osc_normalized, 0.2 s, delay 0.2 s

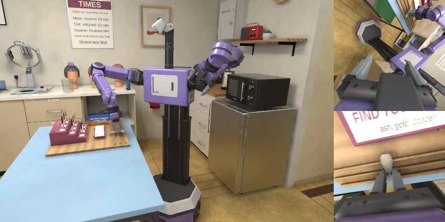R 434 -173 39, -11 13 -99, -75 -67 0, 21. L 450 324 357, -39 -58 -72, -19 -71 67, 94. Base. Camera 1437 611 516, -88 -40 -27, -41 91 1

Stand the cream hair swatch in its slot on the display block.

[0.008, -0.044, 0.099, -0.127, -0.115, 0.043, 1.00, 0.000, 0.000, 0.000, 0.000, 0.000, 0.000, -1.00, 0.000, 0.000, 0.000]
